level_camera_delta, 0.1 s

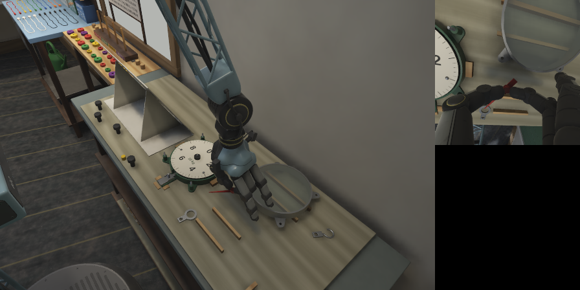R 55 641 490, 8 99 -7, 72 -11 -69, 8, tips 0 -18 158, 30 102 173, 0 14 160, -30 98 175. Camera 722, 1 69 72, 100 -1 0

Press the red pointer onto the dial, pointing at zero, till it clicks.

R505498495500456500492t500509495i500500500m500486492r500499500
